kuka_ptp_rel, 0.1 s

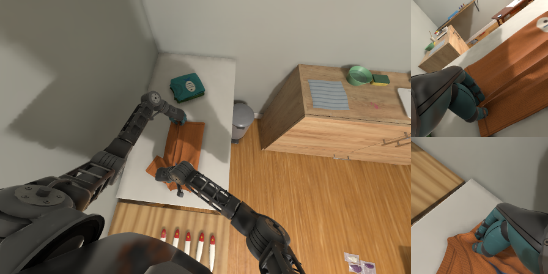R joints 28 -4 -88 76 50 -51 -38, 192 238 16, 1 0 -100, -38 93 -1, 5, tips 14 35 124, 21 52 126, 4 57 125, -13 54 122. L joints 11 23 3 69 60 -78 -85, 489 353 16, 0 -1 -100, -38 93 0, 14, tips 15 -30 125, 21 -60 125, 4 -58 125, -12 -57 122. Torso joints 497. Base. Camera 209 27 835, 32 17 -93, 47 -88 0

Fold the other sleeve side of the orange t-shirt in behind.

R: PTP_REL {A1 0.00, A2 0.21, A3 0.01, A4 0.23, A5 0.00, A6 -0.03, A7 0.01}
R: GRIP(0.0)
R: SET_thumb({thumb_x 0.7, thumb_y 1.5, thumb_z -0.3})
R: SET_middle({middle_x 0.0, middle_y -1.4, middle_z 0.0})
R: SET_ring({ring_x 0.0, ring_y -1.8, ring_z -0.9})
L: PTP_REL {A1 0.07, A2 -0.10, A3 -0.11, A4 0.02, A5 -0.09, A6 0.06, A7 0.13}
L: GRIP(4.4)
L: SET_thumb({thumb_x 0.1, thumb_y -1.2, thumb_z 0.1})
L: SET_index({index_x 0.0, index_y 1.4, index_z 0.0})
L: SET_middle({middle_x 0.0, middle_y 1.5, middle_z 0.0})
L: SET_ring({ring_x 0.0, ring_y 1.5, ring_z 0.0})
